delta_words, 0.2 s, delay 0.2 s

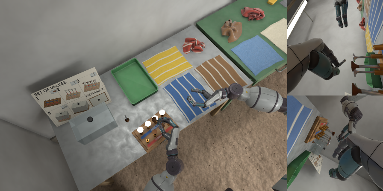R 234 1094 502, -90 1 45, -45 0 -90, 41, tips 21 27 153, 30 88 155, 6 89 154. L 34 1073 320, -65 18 74, -61 45 -65, 3, tips 22 -46 153, 30 -69 155, 6 -68 155. Base. Camera 1268, -6 91 42, 100 6 0

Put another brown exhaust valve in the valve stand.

R up 1 open 1t500500500 L right 46 down 28 away 19 cw 1 tipleft 21 close 3t501489496i500507497m500503499
